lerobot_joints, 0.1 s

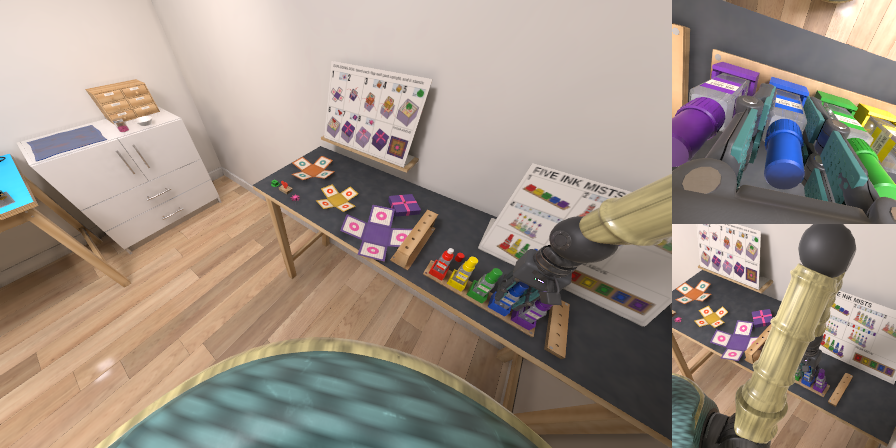R joints 155 19 -14 136 -37 -17 41, 483 -375 72, 1 0 -100, 45 89 0, 29. Torso joints 595. Camera 126 17 624, 67 14 -73, 21 -98 0
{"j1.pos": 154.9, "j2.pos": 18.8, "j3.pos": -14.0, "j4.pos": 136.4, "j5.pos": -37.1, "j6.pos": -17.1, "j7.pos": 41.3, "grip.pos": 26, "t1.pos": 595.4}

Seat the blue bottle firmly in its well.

{"j1.pos": 153.4, "j2.pos": 18.8, "j3.pos": -14.1, "j4.pos": 136.2, "j5.pos": -37.2, "j6.pos": -15.8, "j7.pos": 41.6, "grip.pos": 0, "t1.pos": 593.8}
